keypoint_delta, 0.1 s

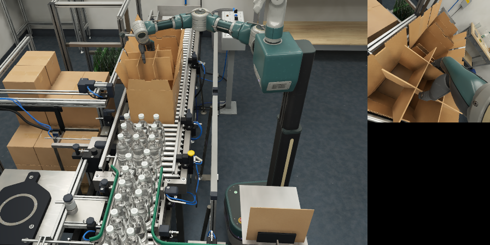R -244 1052 1801, 6 99 -14, 7 14 99, 76, tips 16 3 125, 21 94 127, 4 94 125, -13 93 122, -28 95 107. Base. Camera 1436, -2 65 76, 100 3 0

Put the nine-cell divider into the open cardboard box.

R496503500502503515500499485t494539495i500482501m501486499r501493500l501495502 B500500500
